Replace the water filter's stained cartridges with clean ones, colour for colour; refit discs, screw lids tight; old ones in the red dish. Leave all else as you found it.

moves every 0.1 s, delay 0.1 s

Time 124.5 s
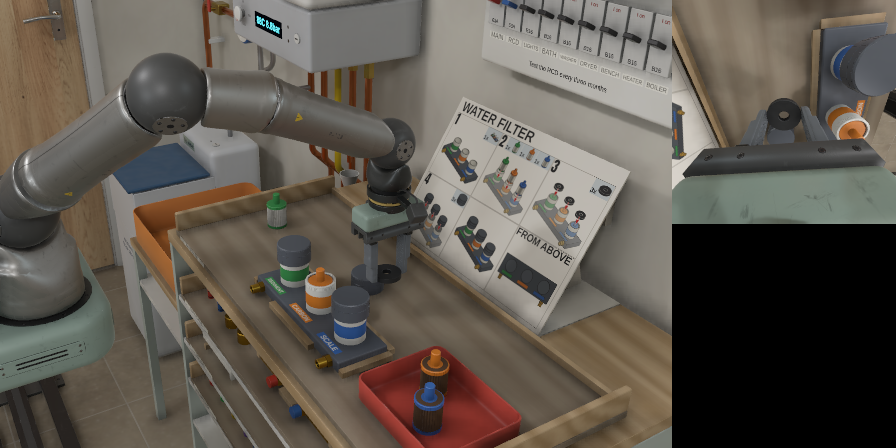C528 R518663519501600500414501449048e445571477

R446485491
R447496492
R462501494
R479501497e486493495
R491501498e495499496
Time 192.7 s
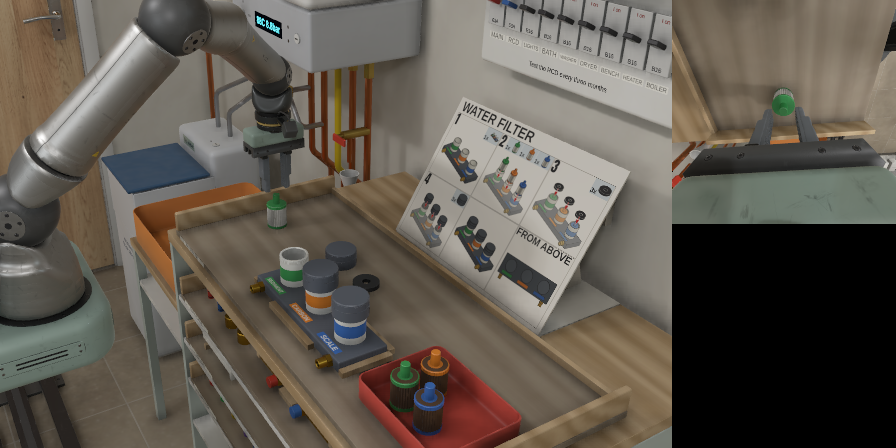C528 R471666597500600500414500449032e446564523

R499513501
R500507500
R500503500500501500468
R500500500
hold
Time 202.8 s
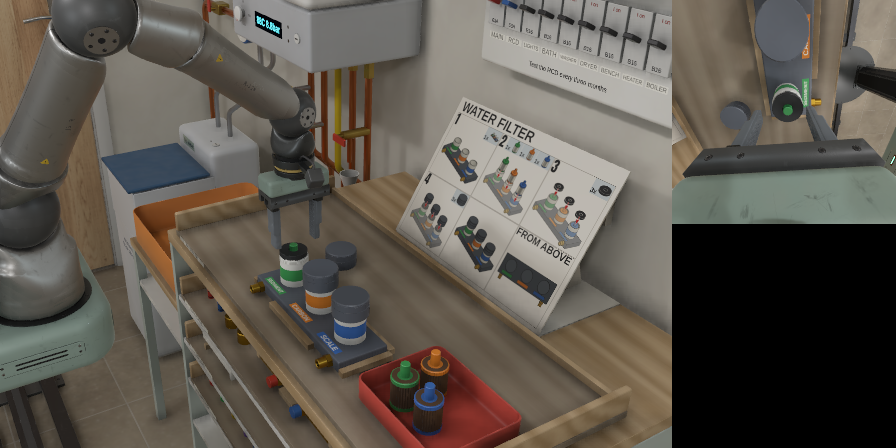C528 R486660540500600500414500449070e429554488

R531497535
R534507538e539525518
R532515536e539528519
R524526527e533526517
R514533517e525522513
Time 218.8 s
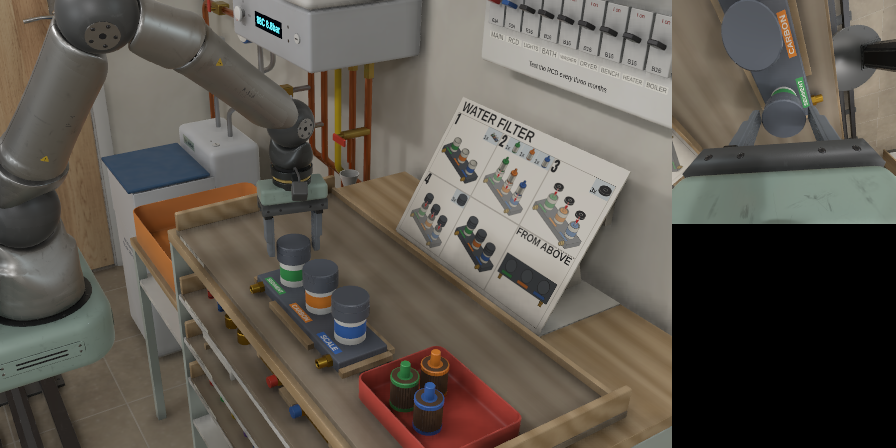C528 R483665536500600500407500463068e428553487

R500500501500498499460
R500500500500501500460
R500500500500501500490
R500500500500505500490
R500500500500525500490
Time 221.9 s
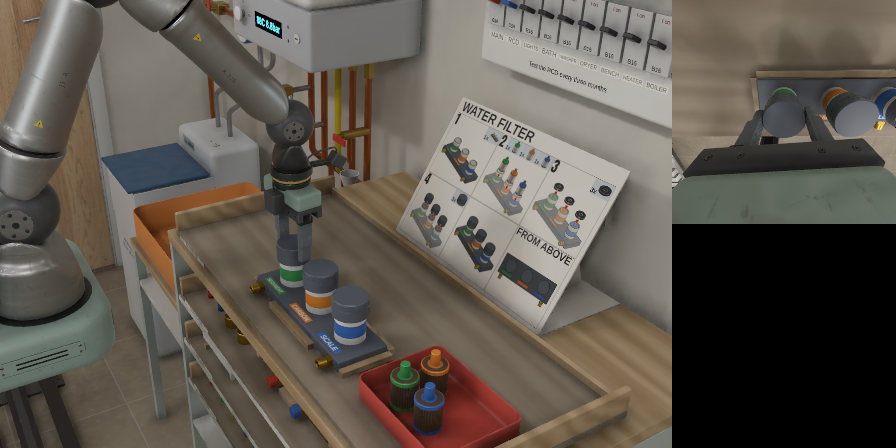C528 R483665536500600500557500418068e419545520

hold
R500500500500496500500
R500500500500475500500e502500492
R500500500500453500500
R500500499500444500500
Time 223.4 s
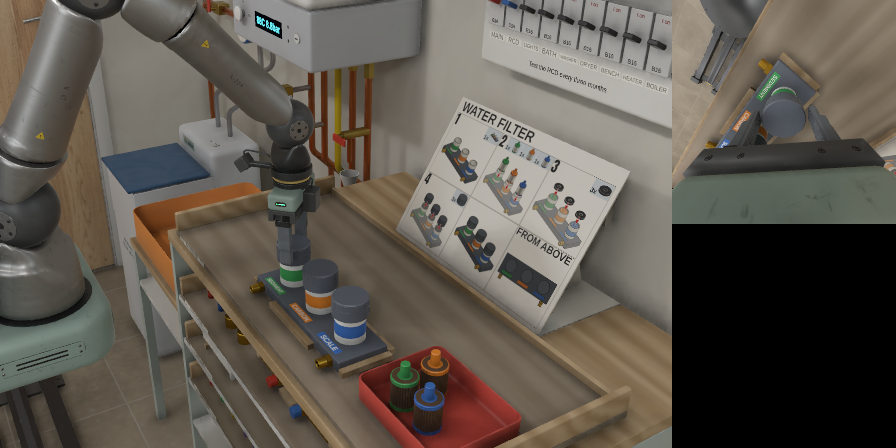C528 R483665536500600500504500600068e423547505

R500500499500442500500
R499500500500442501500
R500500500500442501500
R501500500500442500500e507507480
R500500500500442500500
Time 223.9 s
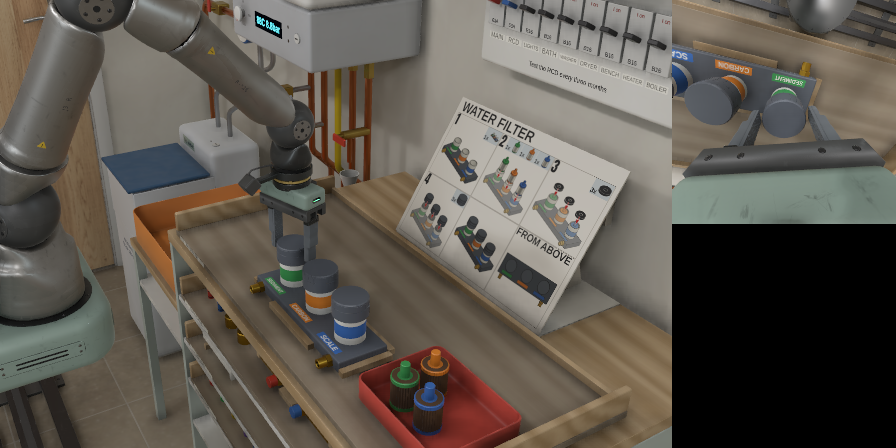C528 R483665536500600500412500548068e426549496

R500501500500442500500
R500500500500446500500
R500500500500467500500
R500500500500489500460
R500500500500499500460
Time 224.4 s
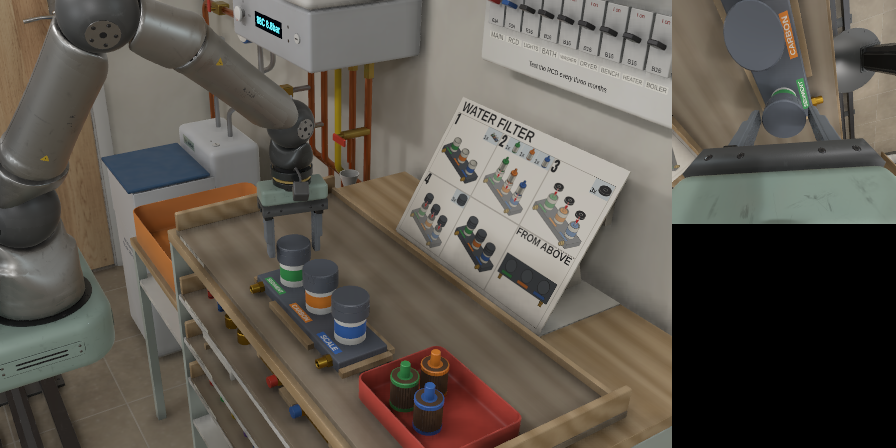C528 R483665536500600500406500466061e428553489

R500500500500501500460
R500500500500500500490
R500500500500504500490
R500500500500525500490e497497506
R500500500500547500500
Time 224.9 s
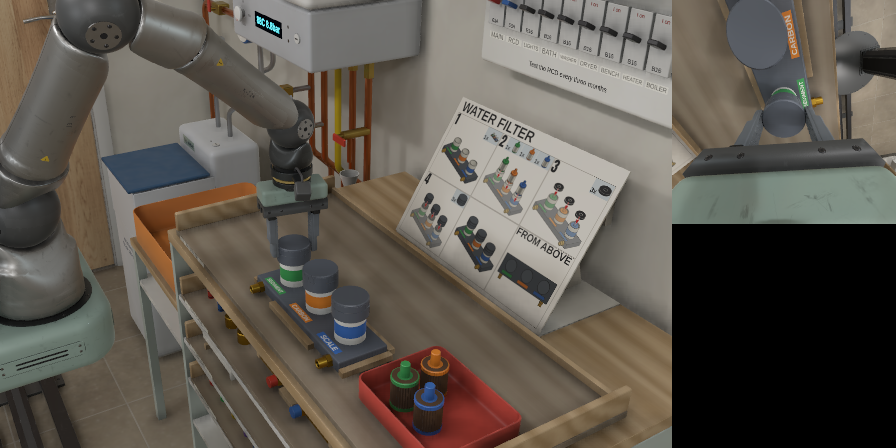C528 R483665536500600500404500473058e428552490

R500500500500557500500
R500500500500559500500
R500500500500559500500
R500500500500559500500e495495516
R500500500500558500500
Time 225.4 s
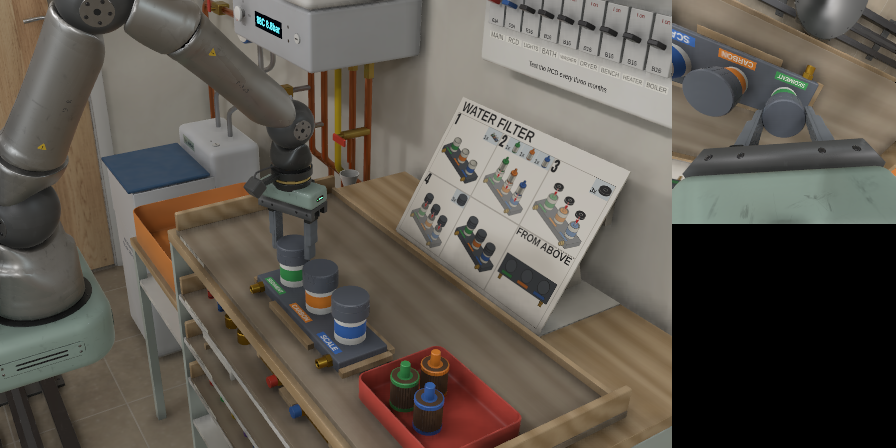C528 R483665536500600500440500580058e424548501

R500500500500558500500
R500500500500559500500
R500500500500559500500
R500500500500558500500e498498511
R500500500500558500500
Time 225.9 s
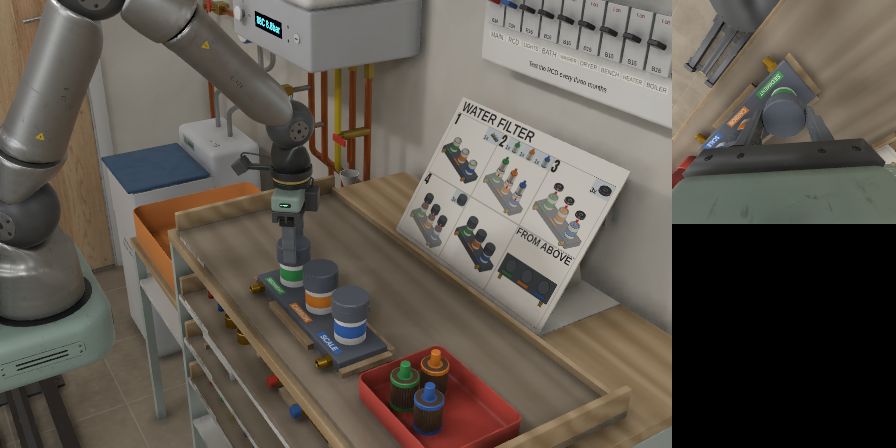C528 R483665536500600500545500589058e422546509

R500500500500559500500
R500500500500559500500
R500500500500558500500
R500500500500559500500e498500508
R500500500500559500500
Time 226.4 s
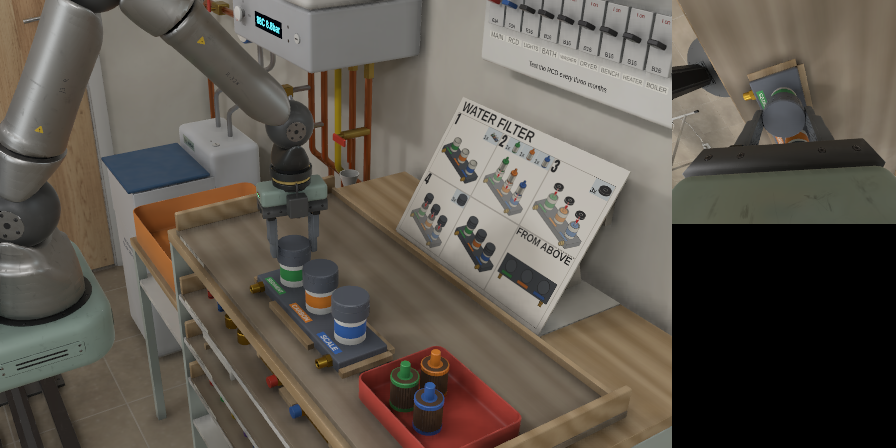C528 R483666536500600500600500509058e420545515

R500500500500557500500
R500500500500548500500
R500500500500537500500
R500500500500528500500
R500500500500521500500
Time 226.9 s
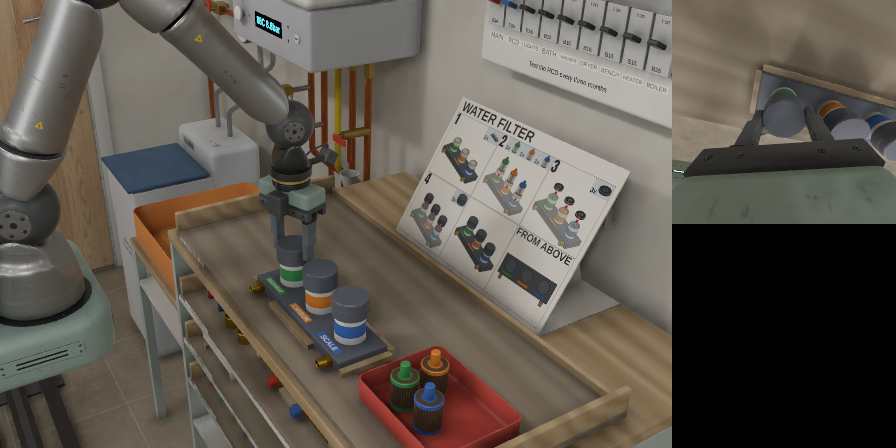C528 R483666536500600500570500429058e419545519

R500500499500513500500
hold
R500500500500502500500
hold
R500500500500502500517
hold
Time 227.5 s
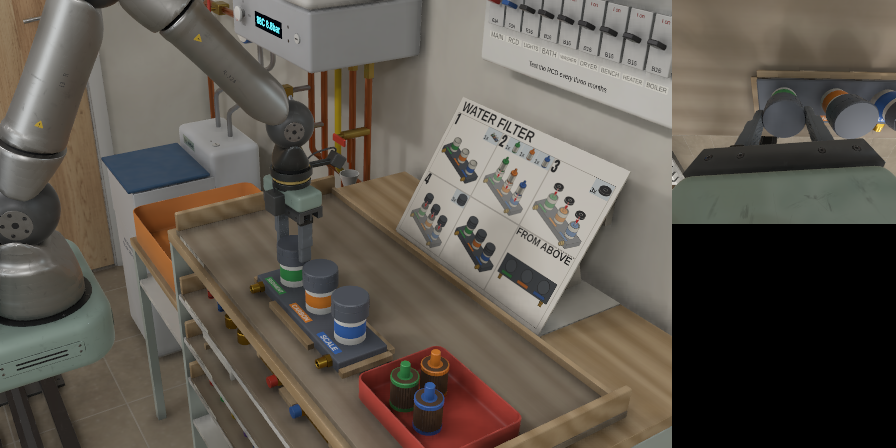C528 R483666536500600500559500419057e419545520

R500500499500501500500
R500500500
R500498500
R500487500
R499474499
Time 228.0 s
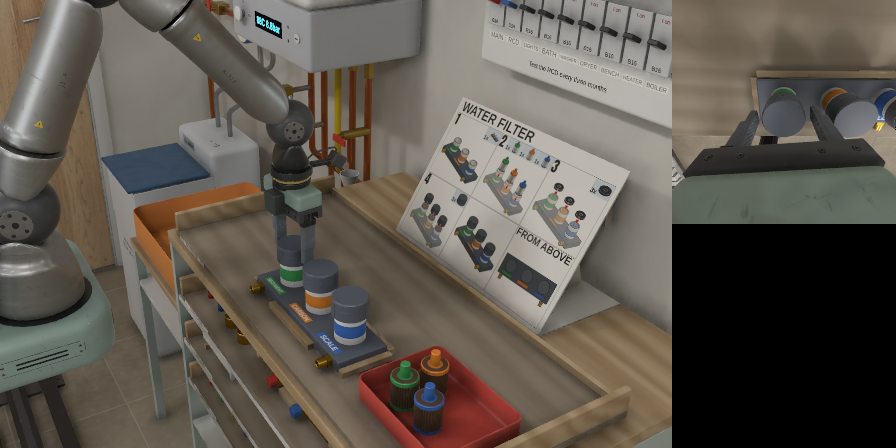C528 R483663536500600500558500419074e417545520

R493458496
R484449492
R472454484
R465467479
R472481484
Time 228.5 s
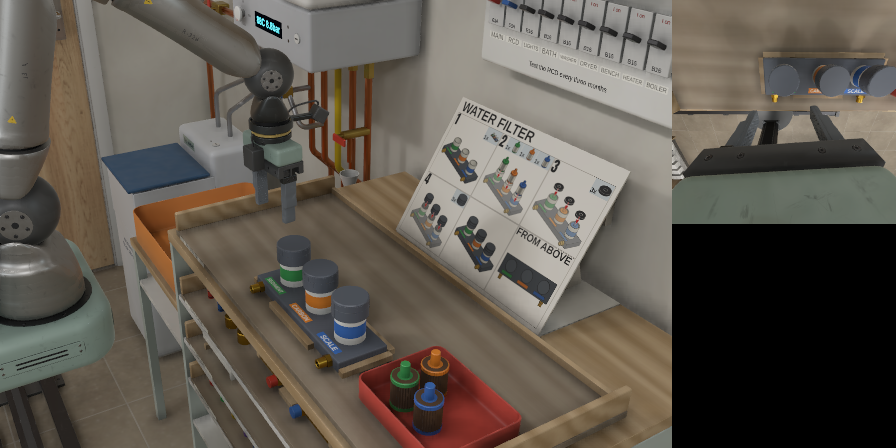C528 R472641529501600500558500419074e394538514

R484491491
R495497497
R498499499
hold
hold
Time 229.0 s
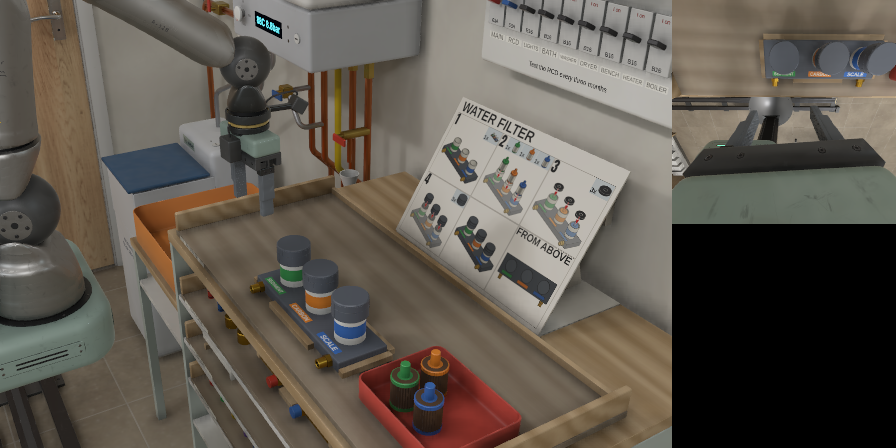C528 R468638527500600500558500419074e389537513

hold
hold
hold
hold
hold
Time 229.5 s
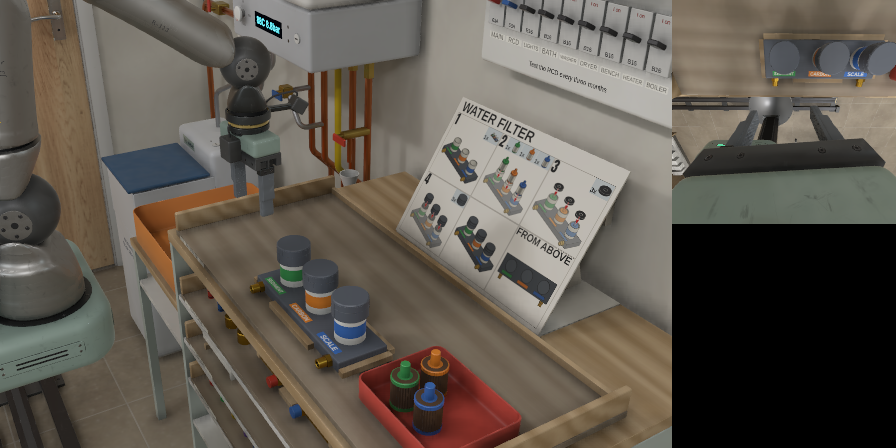C528 R468638527500600500558500419074e389537513

hold
hold
hold
hold
hold
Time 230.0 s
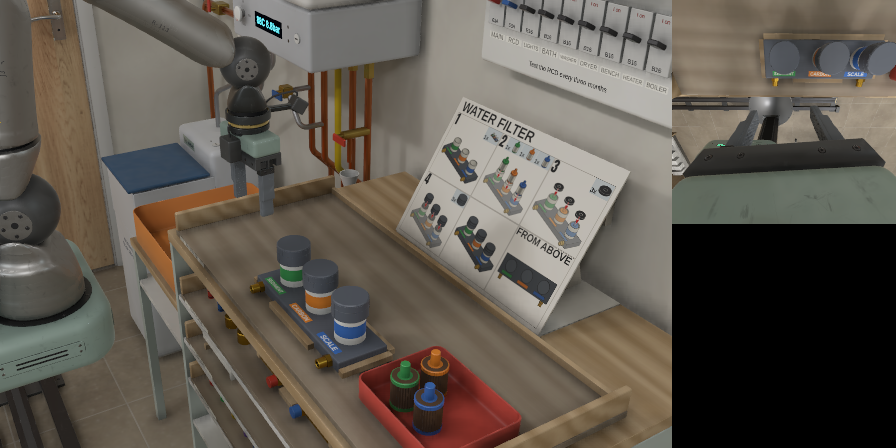C528 R468638527500600500558500419074e389537513

done
